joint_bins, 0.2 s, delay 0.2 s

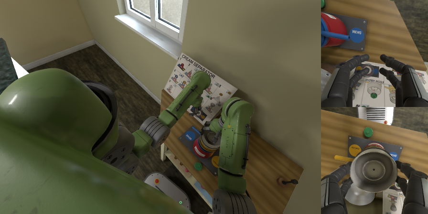R joints -26 -15 70 62 113 156 48, 447 -23 964, 0 0 -100, -1 100 0, 93, tips 19 -56 147, 18 53 147, -18 52 147, -18 -55 147. L joints -5 -3 62 49 52 -138 -37, 537 160 931, 0 1 -100, 7 100 1, 24, tips 19 20 146, 18 -20 147, -18 -20 146, -18 20 147. Torso joints 760. Base. Camera 90 44 1595, 44 34 -83, 61 -79 0

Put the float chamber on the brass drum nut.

128 127 129 127 130 126 129 157 128 128 128 128 128 128 128 128 128 128 128 128 128 128 127 129 128 127 128 49 128 128 128 128 128 128 128 128 128 128 128 128 128 128 128 128
